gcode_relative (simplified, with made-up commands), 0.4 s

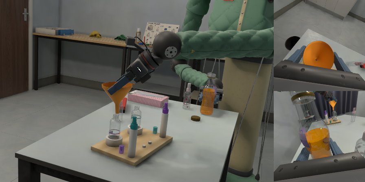R 443 74 72, 92 36 -14, 36 -93 0, 58. L 1052 70 211, 43 -58 -70, -80 -59 0, 88. Base. Camera 1727 756 449, -73 -64 -25, -67 73 9

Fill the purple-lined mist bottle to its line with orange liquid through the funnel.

T1 G91 G1 X-0.3 Y0.1 Z0.2 A0.0 B0.0 C0.0 S53.8
T2 G91 G1 X0.3 Y0.7 Z1.4 A0.0 B0.0 C0.0 S86.0
